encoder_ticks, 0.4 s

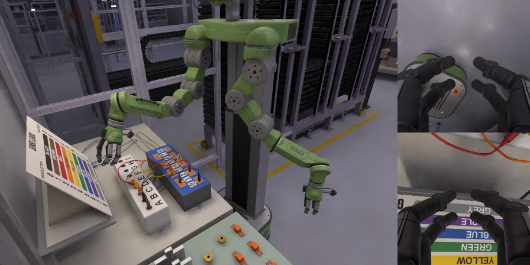R joints -12 23 42 56 32 -112 -46, 706 -83 1036, 48 3 -87, -5 100 0, 18, tips 19 -17 146, 18 17 146, -18 17 147, -18 -17 146. L joints 105 -33 63 40 156 83 -101, 3 490 669, 0 1 -100, 89 46 0, 24, tips 18 20 146, 18 -20 147, -18 -20 147, -18 20 147. Torso joints 740. Base. Camera 916 777 1586, -56 -67 -49, -75 66 -6
1912,2310,2525,2682,2416,773,1528,18,19,-17,146,18,17,146,-18,17,147,-18,-17,146,3243,1674,2767,2503,3827,2991,897,24,18,20,146,18,-20,147,-18,-20,147,-18,20,147,740,0,0,2048

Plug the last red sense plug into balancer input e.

1888,2319,2550,2646,2423,708,1633,18,19,-16,146,18,16,146,-18,17,147,-18,-17,146,3242,1676,2767,2502,3827,2991,898,23,18,20,146,18,-20,147,-18,-20,147,-18,19,147,740,0,0,2048
